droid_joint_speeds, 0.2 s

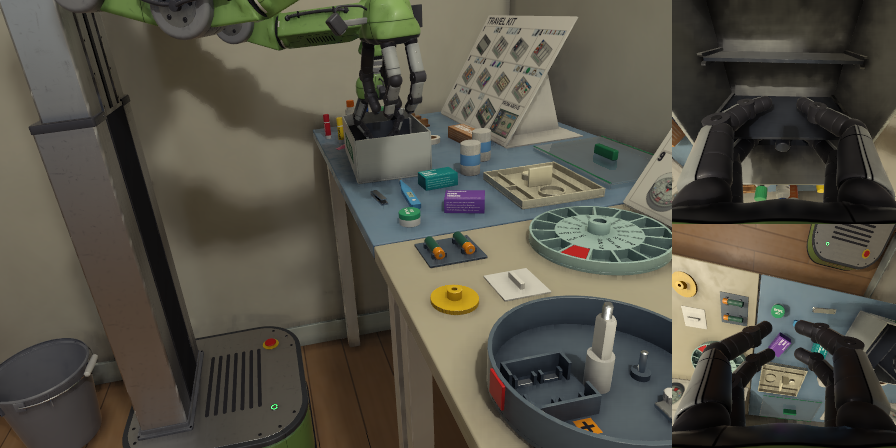R joints 22 -28 87 53 121 147 -4, 434 -340 997, 0 0 -100, -22 97 0, 24, tips 18 -20 147, 18 20 147, -18 20 147, -18 -19 146. L joints -25 -3 58 37 31 -116 59, 494 38 855, 1 14 -99, -100 8 0, 27, tips 19 21 146, 18 -21 147, -18 -22 147, -18 22 147. Torso joints 785. Base. Camera 246 -1069 1147, 10 91 -41, 98 -16 -11

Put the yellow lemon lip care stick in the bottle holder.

[0.00, 0.00, 0.00, 0.00, 0.00, 0.00, 0.00, 0.80, 0.000, 0.000, 0.000, 0.000, 0.000, 0.000, 0.000, 0.000, 0.000, 0.000, 0.000, 0.000, 0.00, -0.03, 0.09, 0.00, 0.05, -0.10, 0.04, 0.79, 0.000, 0.000, 0.000, 0.000, 0.000, 0.000, 0.000, 0.000, 0.000, 0.000, 0.000, 0.000, 0.000, 0.000, 0.000, 0.00]
